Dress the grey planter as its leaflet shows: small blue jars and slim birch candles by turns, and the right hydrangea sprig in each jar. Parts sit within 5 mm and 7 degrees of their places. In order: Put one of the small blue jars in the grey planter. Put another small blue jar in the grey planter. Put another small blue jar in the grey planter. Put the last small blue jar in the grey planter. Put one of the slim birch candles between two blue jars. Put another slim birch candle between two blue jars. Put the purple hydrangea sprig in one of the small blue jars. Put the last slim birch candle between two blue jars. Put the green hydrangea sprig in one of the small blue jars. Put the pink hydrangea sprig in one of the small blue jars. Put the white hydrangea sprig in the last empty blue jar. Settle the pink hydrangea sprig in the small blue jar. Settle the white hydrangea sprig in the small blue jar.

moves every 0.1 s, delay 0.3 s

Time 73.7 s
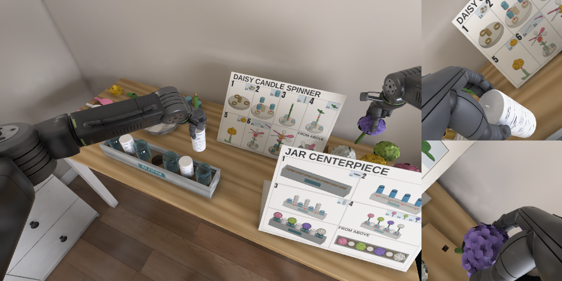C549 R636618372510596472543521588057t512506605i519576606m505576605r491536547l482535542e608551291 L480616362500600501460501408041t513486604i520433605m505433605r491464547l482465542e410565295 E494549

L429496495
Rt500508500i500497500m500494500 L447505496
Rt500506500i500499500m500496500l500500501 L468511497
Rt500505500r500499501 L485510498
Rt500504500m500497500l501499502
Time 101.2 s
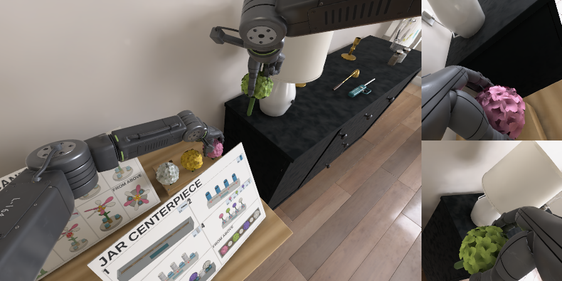C549 R526567354500600500543500590059t513504604i520576605m506576605r492534554l482533549e578502293 L500641364500600500435500424070t513501605i520418606m505419605r492466555l482467550e430579299 E494549

Li500504501r500500498
Li500504500r500500498l500500498
Lr500500498l500500498
hold
L499498499t500490500r500500498l500499498
L499493499e500494502
L499486499
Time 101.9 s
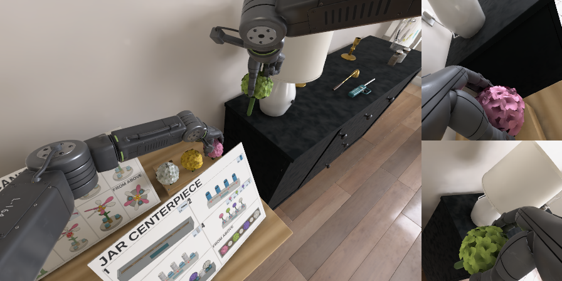C549 R526567354500600500543500590060t513504604i520576605m506576605r492534554l482533549e578502293 L500641364500600500435500424065t513498605i519421606m505422605r492466550l482467546e430579299 E494549

L499472498t500490500i500504500m500508499r500499499l500499499
L499458498500499500500
L495443496500496500500
L487433492500491500500t500489500i500504501r500499499e478465503
L472432485500487500500
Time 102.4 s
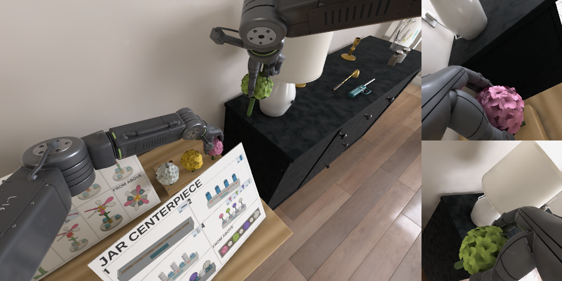C549 R526567354500600500543500590060t513504604i520576605m506576605r492534554l482533549e578502293 L500636364500600500435500424062t513497605i520422606m505423605r492466548l482465543e427575300 E494549

L457437478500485500500
L445443473499484500500
L441447471499484500500
L442452472499484501500
L447457474499486501500e459477473
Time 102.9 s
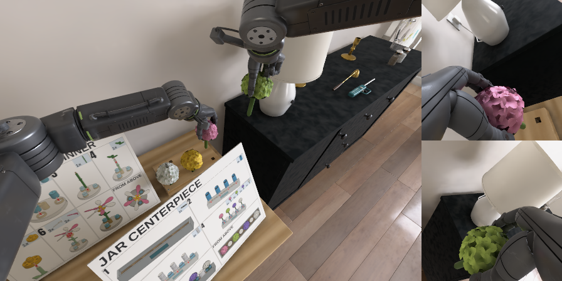C549 R525567354500600500543500590060t513504604i520576605m506576605r492534554l482533549e578502293 L490609359501600501447501415060t513496605i520423606m505424605r492465547l482465543e411561297 E494549

L459467479499489501500e468481477
L471477485499492501500
L484488491
hold
hold
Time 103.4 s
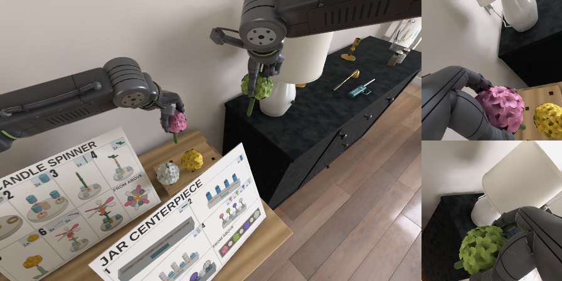C549 R526567354500600500543500590060t513504604i520576605m506576605r492534554l482533549e578503293 L469592349501600501466501406059t513495605i520424606m505424605r492465547l482465543e395553287 E494549

Li500504500m500507500r499499500
hold
hold
Lt499490500
hold
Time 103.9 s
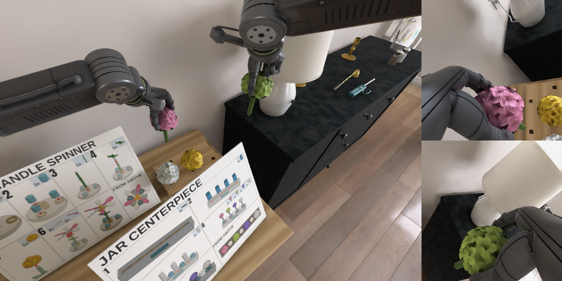C549 R526566354500600500543500590060t513504604i520576605m506576605r492534554l482533549e578502293 L466589348500600500468500405057t513494605i520425606m505425605r492464547l482465543e394551286 E494549

L501499499
hold
hold
hold
B499501503
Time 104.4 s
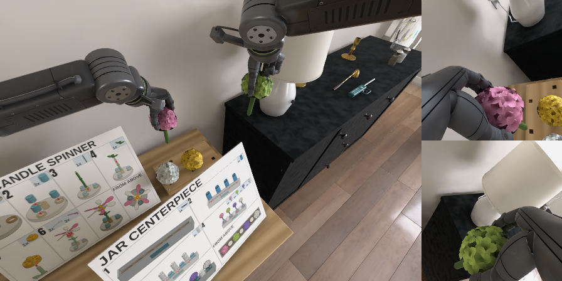C549 R526566354500600500543500590060t513504604i520576605m506576605r492534554l482533549e578502293 L466589348500600500468500405055t512493605i520426606m505426605r491464547l482465543e394551286 E494549

B495505511
L500499498 B490510522
B484515534
B479520545
L497498496500500499500 B474525554
L498499498t501492499 B471528562
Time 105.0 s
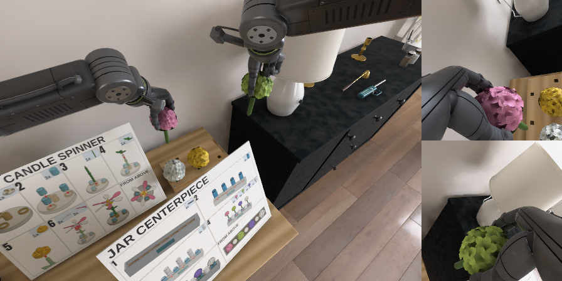C549 R525567353500600500543500590060t513504604i520576605m506576605r492534554l482533549e577502292 L466589347499600500468500405055t512493605i520426606m505426605r491464547l482465543e393551285 E494549

B467530569
Lt501492499i500503500m500507500 B465531575
Lm500505500 B463533578
Lt500496500i500502500m500504500 B463534578
Lt500497500i500500499m500503500r500500501l500500501 B463533577
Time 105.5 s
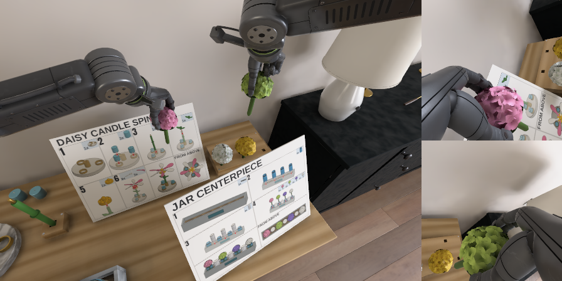C549 R526566354500600500543500590060t513504604i520576605m506576605r492534554l482533549e578502292 L467589347500600500468500405054t513492605i520426606m505427605r491464547l482465543e394551285 E494549

Lt500499500m500502500r500501502l500501502 B464532575
Lt500499500i500499500r500501503 B467530570
Lt499500500m500501500r500501503l501501502 B470528564
Li500499500r500501503l501501502 B474524556
Ll501501502 B478520546
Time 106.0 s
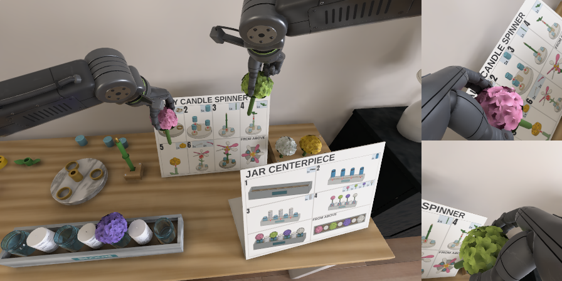C549 R526566354500600500543500590060t513504604i520576605m506576605r492534554l482533549e579502293 L467589348501600500468500405055t513494605i520426605m505427606r491465549l481466545e395552286 E494549

Lt501500500r500500502l500500502 B484516536
Li500499500r500500502l500500502 B489511525
B494506513
Lt499499500
Lr500500501
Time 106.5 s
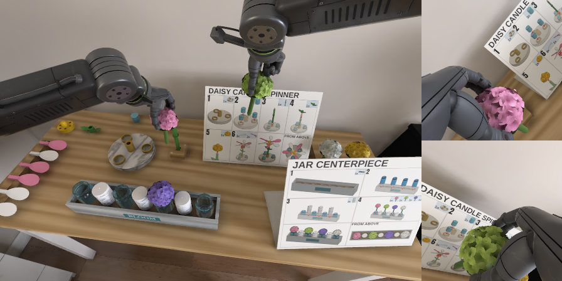C549 R526566354500600500543500590060t513504604i520576605m506576605r492534554l482533549e579502294 L467589348501600500468500405057t513495605i520425605m505427606r491466553l482467548e396552287 E494549

hold
Lt500498500
Lt500497500i500501500r500500499
hold
Ll500500499
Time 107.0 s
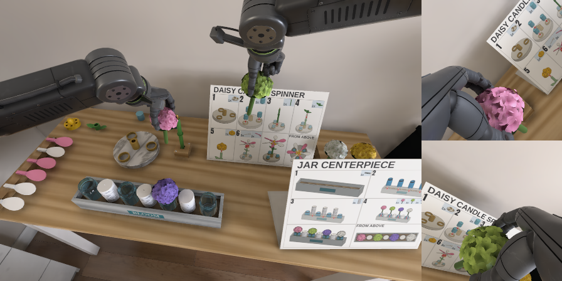C549 R525567354500600500543500590060t513504604i520576605m506576605r492534554l482533549e578502293 L466589348500600500468500405058t512495605i520424606m505427606r491466554l482467549e394551286 E494549

Lt500498500
Lt500499500
Ll501500500
L500499498
Li500499500r500500501l500500501
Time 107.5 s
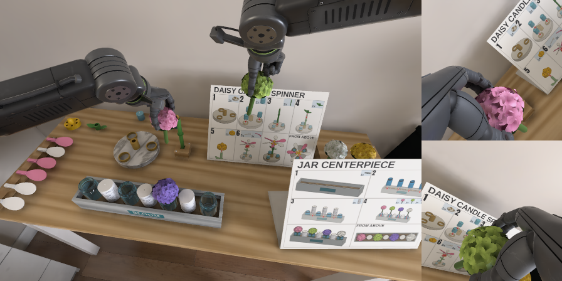C549 R526566354500600500543500590060t513504604i520576605m506576605r492534554l482533549e578502293 L467589348500600500468500405057t512495605i520425606m505426606r491466553l482467548e394551286 E494549

Lt500499500l500500501
R497501498500499500500 L496501498500499500500
R490504495500496500500 L489503496500498500500t500498500
R477510491500492500500 L474508491500495500500t500496500i500501500r500500499
R462517486500487500500 L457513486500492500500m500502499l500500499
R448524481500483500500e471504515 L441518481500489500500
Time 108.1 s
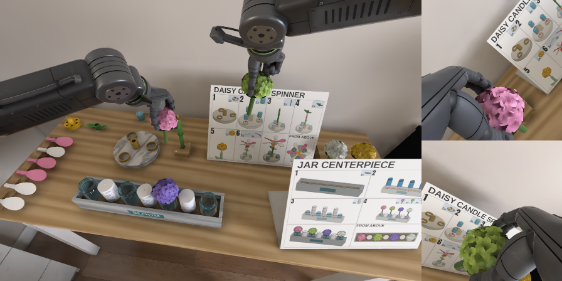C549 R525567354500600500543500590060t513504604i520576605m506576605r492534554l482533549e577502293 L466589348500600500469500405058t512496605i520424606m505426606r491466554l482467549e393552285 E494549

R439528478500480500500e464505517 L431522478500487500500t500497500r500500499
R434530476500478500500e458507518 L425524476500486500500t500498500
R433532475500477501500e456511519 L424525475499485500500
R432532475500477501500e456519521 L424525475499485501500t500499500r500500501
R433532476500477501500e458528523 L424524475499485501500l501500501
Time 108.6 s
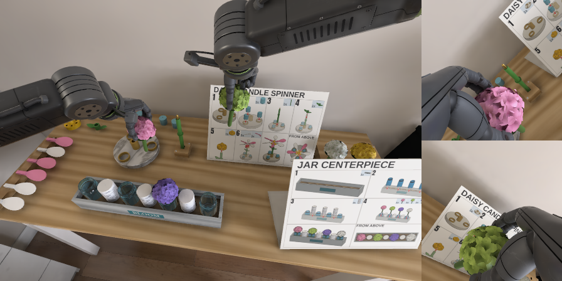C549 R507575348501600500522500597060t513504604i520576605m505576605r492534554l482533549e566504299 L445596341501600500482500402058t513495604i520425606m505426605r491466553l482467548e380555268 E494549

R433532476500477501500 L427523476500486501500m500501500
R433532476500477501500 L431522477500486500500
R433532476500477501500 L443518481500489500500i500499500
R432532475500477501500 L459512486500492501500
R433532475500477502500e458549513 L476507491500495501500r500500501
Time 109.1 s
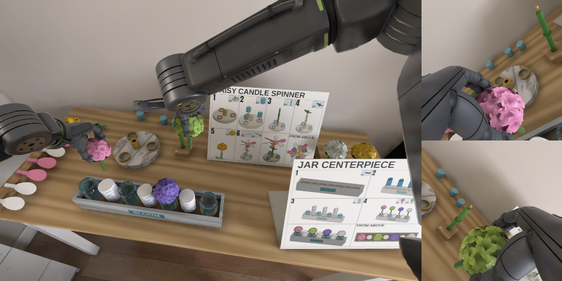C549 R478589338501600500489500599060t513504604i520576605m505576605r492534554l482533549e547513307 L413607331501600500503500400058t513496604i520425606m505426605r492466554l482467549e371556243 E494549

R433532476500477502500e463567515
R436531477500478502500e467575512 Lt500497500i500501500m500502500
R440529479500479501500e467572504 Lm500503500r500500499
R451524482501483501500e471562498 L501499499l500500499
R464517486501488501500e478548496
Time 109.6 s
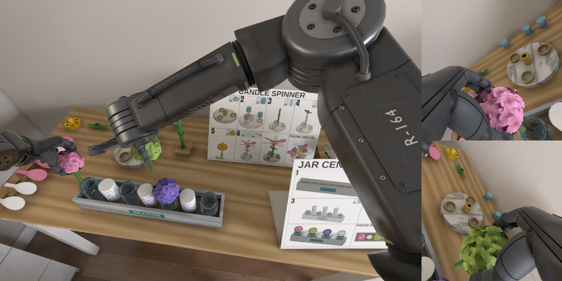C549 R450603328501600500457501590060t513504604i520576605m505576605r492534554l482533550e529534312 L399611327500600500513500401059t513496604i520424606m505426605r492466554l482467549e370555236 E494549

R479510491501493502500e488533496 Lm500502500
R491505496 Lt500498500
hold
Ll500500501
hold
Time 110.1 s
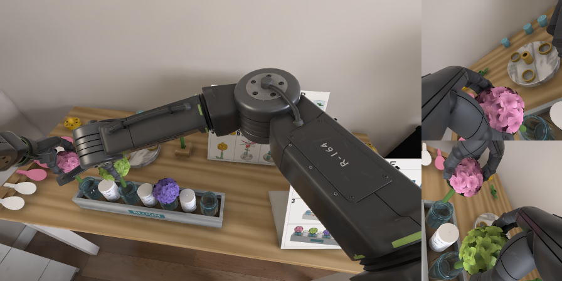C549 R432611322501600500440501580060t513504604i520576605m506576605r492534554l482533550e521553311 L399611327500600500513500401059t513496604i520424606m505426605r492466553l482467548e371555236 E494549

Lr500500501
R501499499
hold
R502499499 L502499500t500498500
R503499500
Lm500501500
L502498499
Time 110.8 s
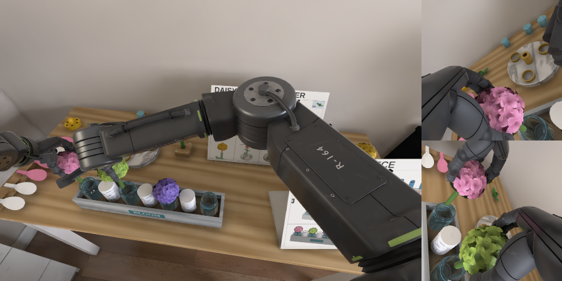C549 R432612322500600500439500580060t513504604i520576605m505576605r492534554l482533550e521553311 L399611327500600500513500401059t512496604i520424606m505426605r492466554l482467549e370555236 E494549

hold
hold
L501499499
R501500499 L501501499
R501506499e498511499 L501507498
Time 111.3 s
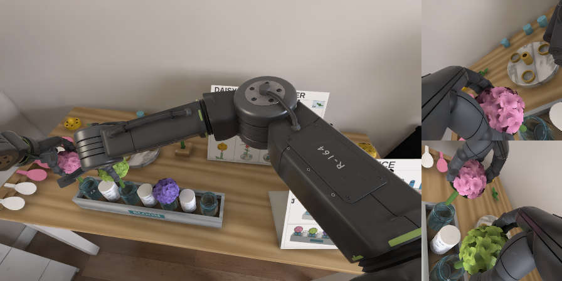C549 R432612322500600500439500580060t513504604i520576605m505576605r492534554l482533550e521553311 L399611327500600500513500401059t512496604i520424606m505425605r492466554l482467549e370555236 E494549

R500515499e499523498 L501515497
R500526500e500538496 L501526497
R500535500e500546493 L501535498
R501540499e501550490 L501540499
R501540499e501550487 L501539499
R502534499e501543487 L502533499
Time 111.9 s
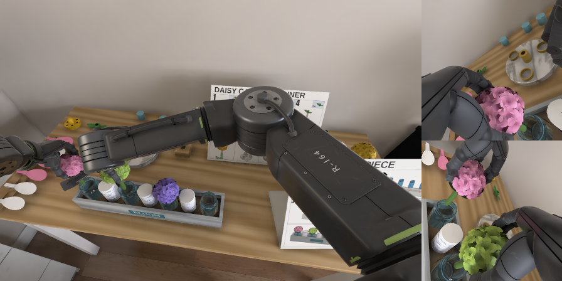C549 R432617322500600500439500580060t513504604i520576605m506576605r492534554l482533550e521564311 L399617327500600500513500401059t512497604i520424606m505425605r492466554l482467549e371556237 E494549

R502526498e500533488 L502526498
R502519499e500522491 L502518498
R501513499 L501513499
R501509499 L501509499
R501506499 L501506499
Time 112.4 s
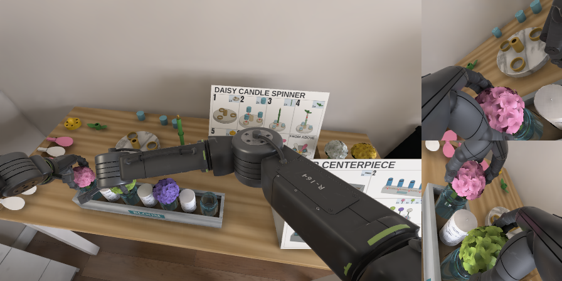C549 R432631322500600500439500580060t513504604i520576605m506576605r492534554l482533550e522578306 L399631326500600500513500401059t512497604i520424606m505425605r492466554l482467549e371560240 E494549

hold
hold
Rt500502500 Lt501498500
R501499499t500501500i499500500m500499500 Lt500499500m500501500
R501498499t500501500i500500501m500500501 L501498500t500499500m500501500
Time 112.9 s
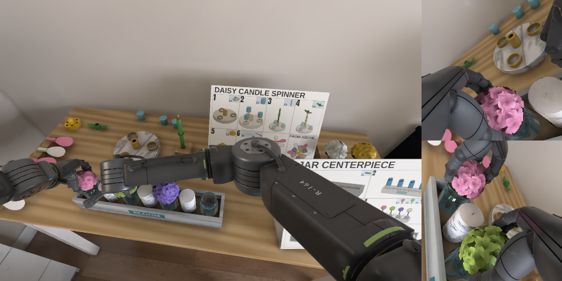C549 R432636322500600500439500580060t513503604i520576605m506576605r492534554l482533550e522582305 L399636326500600500513500401060t512497604i520424606m505425605r492466554l482467549e372561241 E494549

R501497499t500499500i500501500m500501500 Lt500501500i500499500m500499500
Rt500499500i500502500m500501500 L501497499t500501500i500498500m500498500
R501497499t500498500i500503499m500502499 L501497499t500502500i500497500m500497500
R501495499t500497500i500504500m500503500 L501495499t500503500i500496500m500497500
R501487499t500491500i500508500m500508500 L501489499t500509500i500491500m500492500
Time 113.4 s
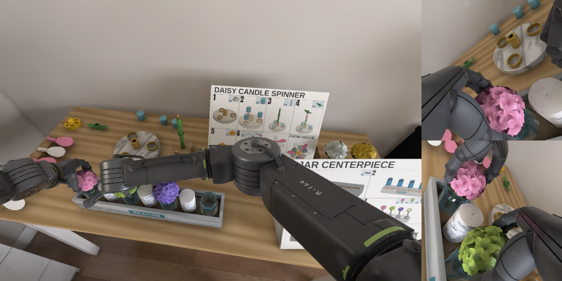C549 R432635322500600500439500580062t512502604i520577606m505577606r492534554l482533550e522582305 L399635327500600500513500401062t512498604i520424605m505424605r492466554l482467549e371561241 E494549

R503477500t500490500i500508500m500510500r500500501 L501480499t500510500m500490500r500500501l500500501
R513463502500505500500e508482511 L503465498i500495499
R527454504500510500500m500503500e517470518 L508453497
R547462509500515500500e533461524 L517450495500499500500
R565478513500517500500r500499500e544455525 L525455493i500497499
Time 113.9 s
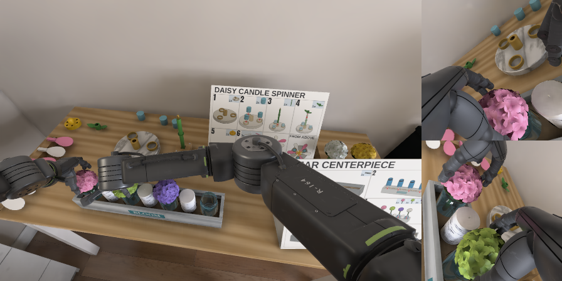C549 R432630322500600500440500580081t512492604i520587605m506587606r492534555l482533550e523579307 L399631326500600500513500401081t512508604i520414605m505414605r492466555l482467549e371559239 E494549

R576493516499519499500e550449522 L526468493
R581499517499519499500e550445516 L521480494
R582502517499520499500e549443510 L512490496e499496503
R582502516499520499500e547447504 L506495497e500498502
R583503516499520499500e544449498 Le501501501
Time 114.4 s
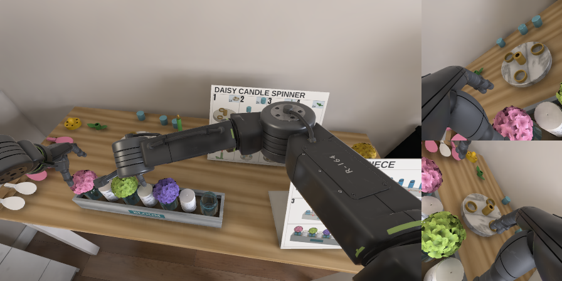C549 R454619327499600501458499591081t512490603i520587605m506588606r492534555l482533550e541560316 L406613325500600500514500401081t512510603i520414605m505412605r492466555l482467550e370556238 E494549

R583502517499520499500e546459494
R583502517499520499500e551473491
R583502517499520499500e557488488
R582503517499520499500e559495485
R582503517499520499500e557499482
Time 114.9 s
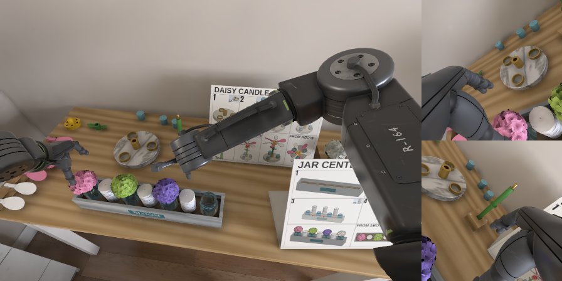C549 R488620335499600501485499599081t512490603i520587605m506588606r492533555l482533550e562541316 L408611324500600500514500401081t512510603i520414605m505412605r492466555l482467550e370555238 E494549

R582504516500520499500e557503478
R582504516500520499500e556506474
R582504516500519500500e554507470
R582503516500519500500e549506468
R581503516500519500500e544504467
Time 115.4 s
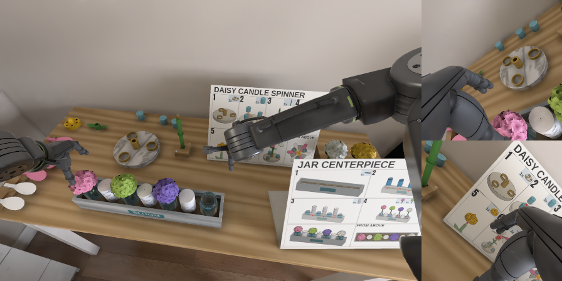C549 R521622343500600500514500599081t512490603i520587605m506588606r492533555l482533550e587541308 L408612324500600500514500401081t512510603i520414605m505412605r492466555l482467550e370555238 E494549

R581503516500520499500e538507468
R580503517500520499500e537513466
R581503516500520499500e530514469
R581503516500519499500e526515471
R581502516500519499500e522513473
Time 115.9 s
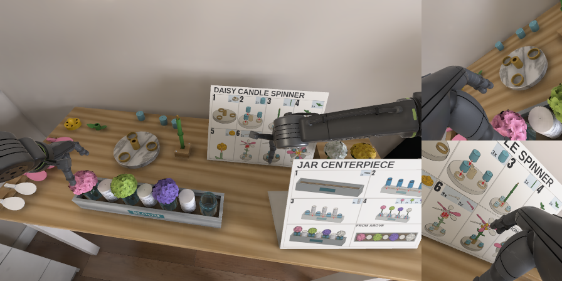C549 R555623350499600500541500591081t512490603i520587605m506588606r492533555l482533550e606544294 L408612324500600500514500401081t512510603i520414605m505412605r492466555l482467550e370555238 E494549

R581502516501519499500e516511479
R580503516501519499500e510508486
R576502515501519499500e506504491
R568502514501517499500
R553501511501513499500
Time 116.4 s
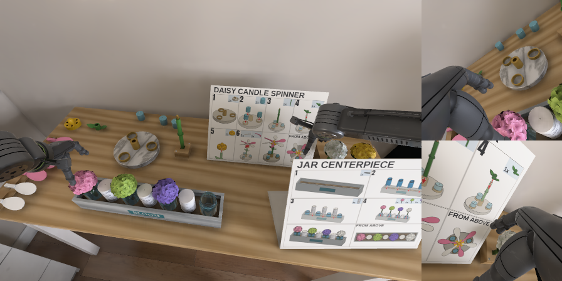C549 R589624358500600500564501576081t512490603i520587605m506588606r492533555l482533550e615549283 L408612324500600500514500401081t512510603i520414605m505412605r492466555l482467550e370555238 E494549

R536500508500509500500
R520500504
hold
R502499500
R499499499501500499500
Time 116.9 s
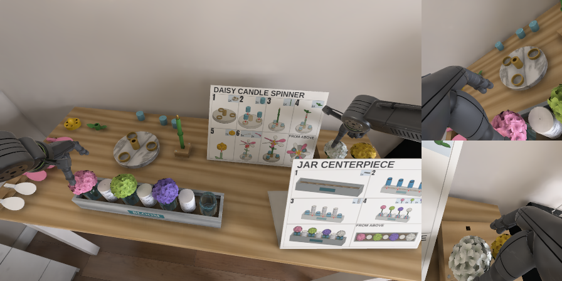C549 R613625363499600499579501562081t512490603i520587605m506588606r492533555l482533550e616550282 L408612324500600500514500401081t512510603i520414605m505412605r492466555l482467550e370555238 E494549

R499499499
hold
hold
hold
hold
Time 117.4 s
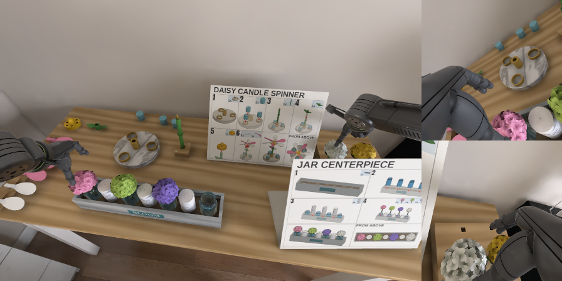C549 R614626363500600500579500561081t512490603i520587605m506588606r492533555l482533550e616551282 L408612324500600500514500401081t512510603i520414605m505412605r492466555l482467550e370555238 E494549

R499499499 L499500500
R498499499
hold
hold
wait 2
R501506500
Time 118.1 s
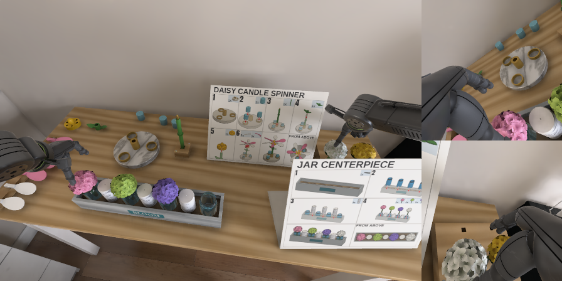C549 R613625364500600500579500561081t512490603i520587605m506588606r492533555l482533550e616551282 L408612324500600500514500401081t512510603i520414605m505412605r492466555l482467550e370555238 E494549

R502513500
R502522500e495511506
R502527499
R501528499
R500526499
R500521499
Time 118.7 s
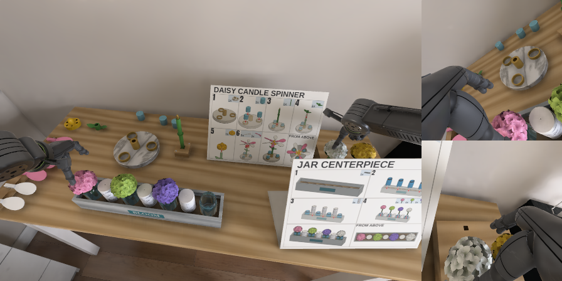C549 R614632364500600500579500561081t512490603i520587605m506588606r492533555l482533550e615553284 L408612324500600500514500401081t512510603i520414605m505412605r492466555l482467550e370555238 E494549

R500515498
R499509499
R500505499
R500502499
hold
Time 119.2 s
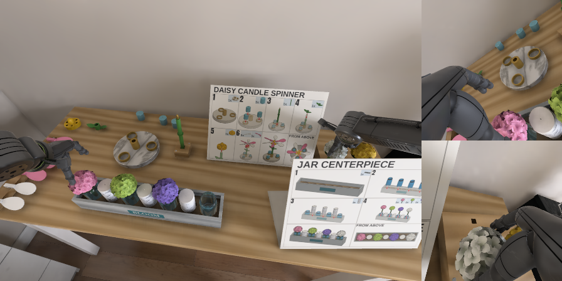C549 R614640364500600500579500561081t512490603i520587605m506588606r492533555l482533550e613557286 L408612324500600500514500401081t512510603i520414605m505412605r492466555l482467550e370555238 E494549

hold
Rt500506501i500498500m500498500
Rt500512501i500493500m500492500
Rt500507501i500490500m500489500
Rt500505500m500489500
Ri500503500m500502500
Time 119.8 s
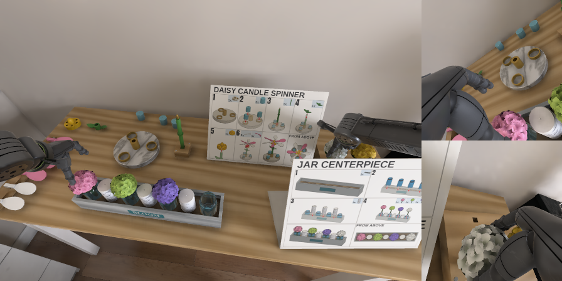C549 R614641364500600500579500561075t512496605i520583606m506585606r492533555l482533550e612557286 L408612324500600500514500401081t512510603i520414605m505412605r492466555l482467550e370555238 E494549

Rt501510501i500503501m500503500r499501499l500500499
Rt500515502i500500501m499500500r500500497l500500498
Rt500511501i500496501m500495500
Rt500510501i500493501m500492500l501500498
Rm500492500r500500498l501501498
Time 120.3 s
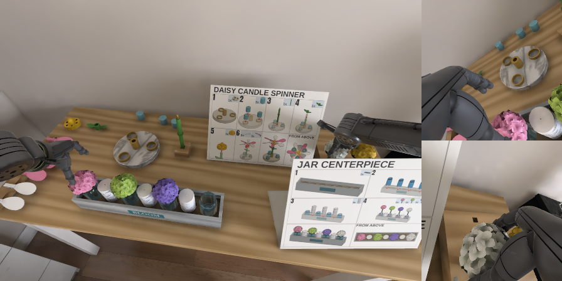C549 R614641364500600500579500561069t513501605i520583606m505583606r492534554l482533549e612557286 L408612324500600500514500401081t512510603i520414605m505412605r492466555l482467550e370555238 E494549

Rt500510500r500500498
Ri499496500r500500498l500500498
Rm500495500r500500498l500500498
Rr499500498
Rt500511500i500495501m500494500r499500498l500500498
R500496499
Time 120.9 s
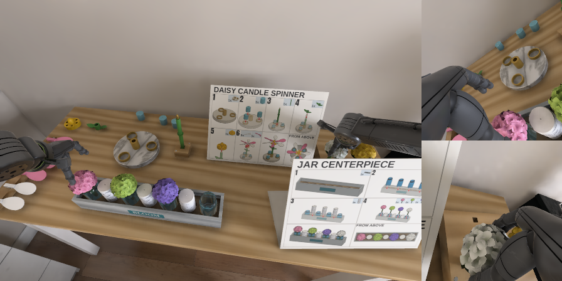C549 R614641364500600500579500561065t512503605i519580606m505580606r492533550l482534545e612557286 L408612324500600500514500401081t512510603i520414605m505412605r492466555l482467550e370555238 E494549

R500490499
R500479499i500495500m500493499r500501499l500501499
R500466499
R495453498500496500500
R487443497500489500500
R470446495500482500500t500512500i500495500m500494500r500501500l500501500e510483482
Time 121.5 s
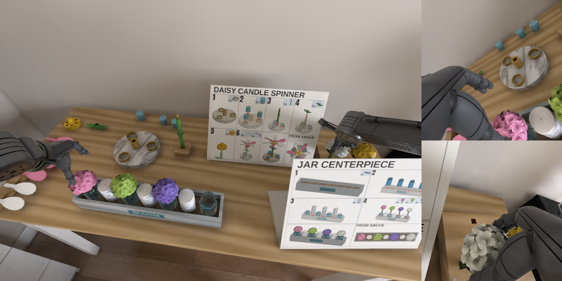C549 R614637364500600500579500561062t512504605i520579606m505579606r491534548l482534543e614555284 L408612324500600500514500401081t512510603i520414605m505412605r492466555l482467550e370555238 E494549

R449460492500477500500e506486489
R431477490499474500500
R422488489499473500500
R418494487499473500500t501511499i500495500m500493499r500501499
R418496484500473501500e489495517
